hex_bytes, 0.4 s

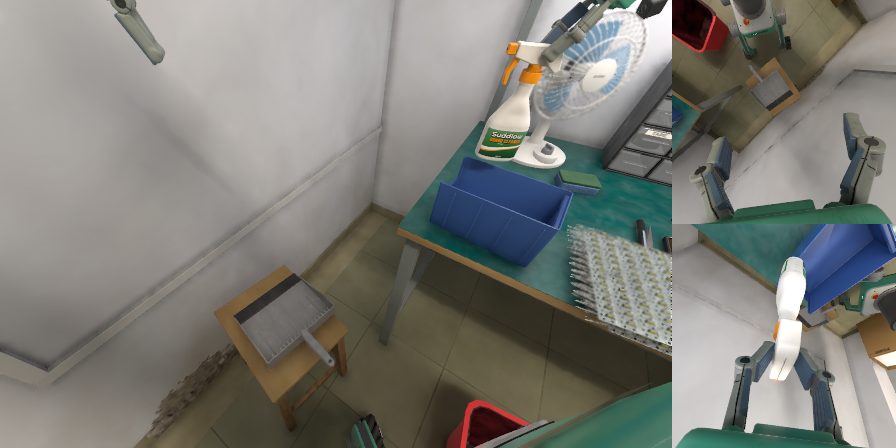R 377 110 554, -49 87 10, -20 0 -98, 25. L -240 69 278, 0 100 0, -94 0 -33, 116. Base. Camera 1225, 0 70 72, 100 0 0

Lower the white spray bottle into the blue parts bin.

889B107B16CF7F85D8FFF7FE7FC801800800800000800800800
